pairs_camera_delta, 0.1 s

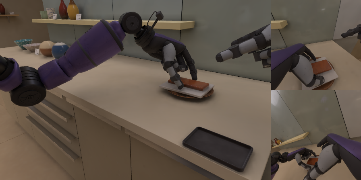R 305 -130 596, -72 19 67, 59 -37 72, 121, tips 26 -19 216, 26 180 218, 11 76 130, -18 70 115, -37 68 105. L 223 -47 816, 43 90 -2, -67 30 -68, 66, tips 27 -19 217, 26 -146 219, 11 -76 120, -17 -73 104, -38 -70 94. Camera 334, -2 -92 -39

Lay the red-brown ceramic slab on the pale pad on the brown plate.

R: position x=+0 y=+0 z=+0 rotation rx=+0.0 ry=+0.0 rz=-0.1 thumb thumb_x=+0 thumb_y=+0 thumb_z=+0 index index_x=+0 index_y=+2 index_z=-1 middle middle_x=+0 middle_y=+0 middle_z=+0 ring ring_x=+0 ring_y=+0 ring_z=+0 little little_x=+1 little_y=+0 little_z=-1 | L: position x=+0 y=+0 z=+0 rotation rx=+0.1 ry=+0.0 rz=-0.1 grip=+6 thumb thumb_x=-1 thumb_y=+7 thumb_z=+0 index index_x=+0 index_y=+3 index_z=+0 middle middle_x=+0 middle_y=+0 middle_z=+9 ring ring_x=+0 ring_y=+3 ring_z=+9 little little_x=+1 little_y=+1 little_z=+6
